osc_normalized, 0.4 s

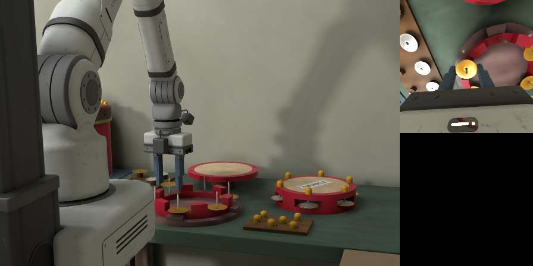R 553 -17 57, 1 0 -100, -23 -97 0, 44. Base. Camera -736 -436 397, 95 25 -16, 25 -97 -2

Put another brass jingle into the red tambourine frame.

[0.001, 0.000, -0.111, 0.000, 0.003, 0.000, 0.01, 0.000, 0.000, 0.000]
